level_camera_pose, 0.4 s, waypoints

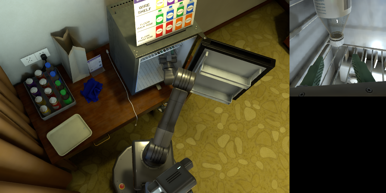R 255 1319 912, -12 -36 93, -99 0 -12, 51. Base. Camera 2343, 8 92 38, 100 -9 0
R564830478488464593401500488051 B500500500

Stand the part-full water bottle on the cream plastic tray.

R561830497
